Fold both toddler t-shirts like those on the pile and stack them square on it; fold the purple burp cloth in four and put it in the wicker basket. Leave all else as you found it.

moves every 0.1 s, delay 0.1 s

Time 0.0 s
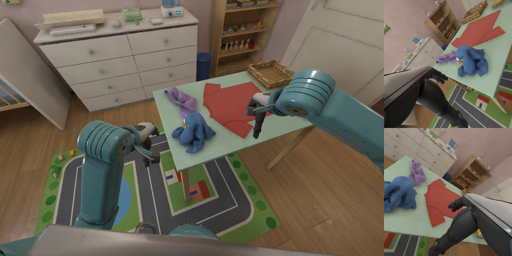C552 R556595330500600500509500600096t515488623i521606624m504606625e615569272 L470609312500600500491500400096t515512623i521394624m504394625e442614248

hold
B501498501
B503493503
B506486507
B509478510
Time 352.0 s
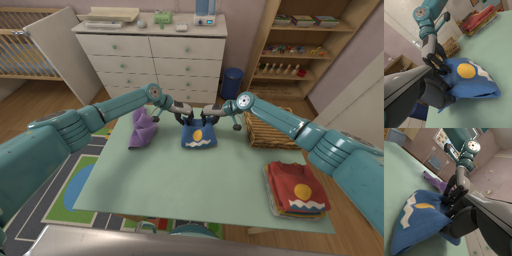C552 R521633358481598509410479539002t516532625i523549625m502549626e588575287 L498634360512599503403512481001t514464625i518447626m505448626e427572301

hold
hold
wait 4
R501497499500499499500 L500497499
R501493497 L500493497
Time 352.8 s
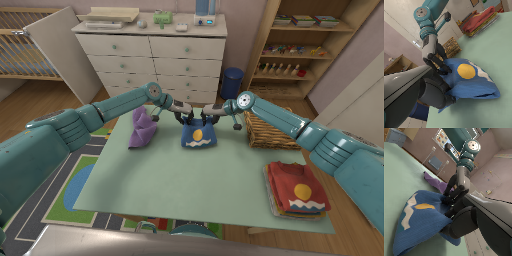C552 R521632358480598509410479539002t516532625i523549625m502549626e588575287 L498633360512599503403512481001t514464625i518447626m505448626e427572301

R502488496 L500488496
R502485494499499499500 L500485495
R503483492 L500482493
R503481490499499499500 L500481491499501500500
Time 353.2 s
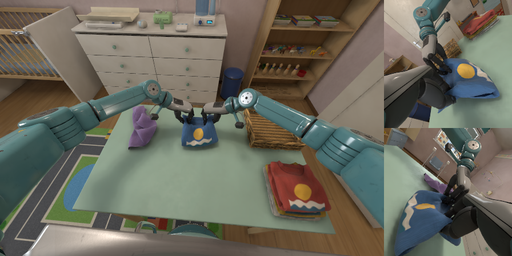C552 R522628356482598508410480538002t516532625i523549625m502549626e591572287 L498628358512599503403512481001t514464625i518447626m505448626e424570301

R503480490 L500481490
R503481489499499499500 L501481490
R504482488e514487499 L501482489
R504483488500498499500 L501483488500501500500
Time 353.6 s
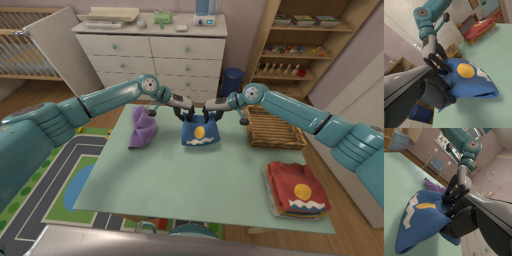C552 R523620352483598507409481537002t516532625i523549625m502549626e597568286 L499620354512599502402512482001t514464625i518447626m505448626e419567301

R504484487500498499500 L501484488
R504485487499499499500 L501485488
R505486486 L502486487
R505486485499499499500 L502486486
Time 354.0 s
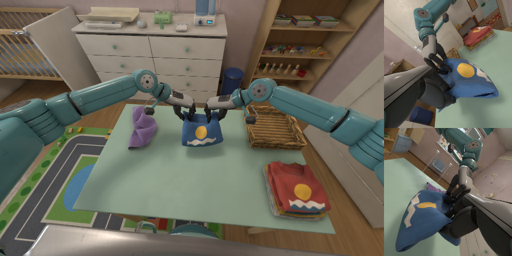C552 R524613347484598507408482535002t516532625i523549625m502549626e603564285 L499613349512599502402512483001t514464625i518447626m505448626e415564301

R505486484 L502486485e492490500
R505486484 L502486484
R506487483500499499500 L502487483500501500500
R506488483 L503488483
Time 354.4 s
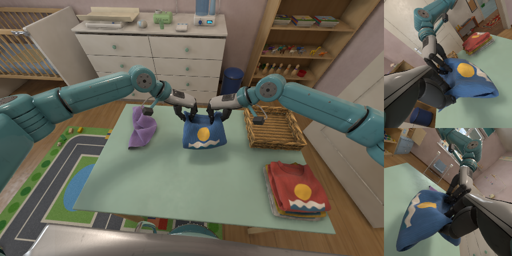C552 R526606340484599506408483534002t516532625i523550625m502549626e609561282 L501607342512599502402512483001t514464625i518447626m505448626e412560300

R506488482499499499500 L503488482
R506488481 L503488481
R505489480499499499500 L504489480
R506490480 L504490481
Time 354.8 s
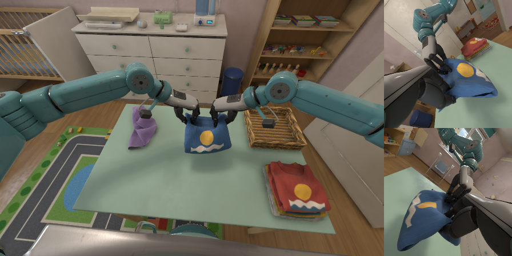C552 R528601332485599506407484533002t516532625i523550626m502549626e614558279 L503601334512599502402513484001t514464625i518447626m505448626e409558300

R506492482 L504491482
R505493484500499499500e509492493 L503493484
R504495487 L502495487499501501500
R503497491 L501497491
